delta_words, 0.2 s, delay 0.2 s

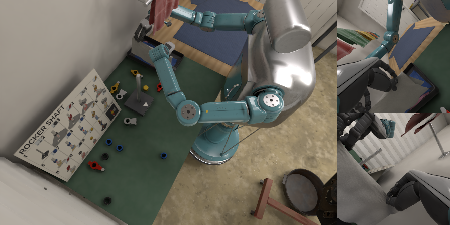R -69 836 823, -47 77 -43, -38 -62 -69, 0, tips 15 32 124, 21 46 124, 4 45 125. L 82 844 732, -8 95 29, -46 22 -86, 0, tips 17 -53 119, 20 -66 124, 5 -37 120. Base. Camera 1012, 10 90 43, 99 -11 0

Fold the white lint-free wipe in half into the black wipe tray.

R left 4 down 25 near 2 tipaway 4 tipright 2t503531487i497481489m501491494 L left 3 down 24 near 1 tipnear 1 tipleft 1t502485492i500515495m500501500 B500500500
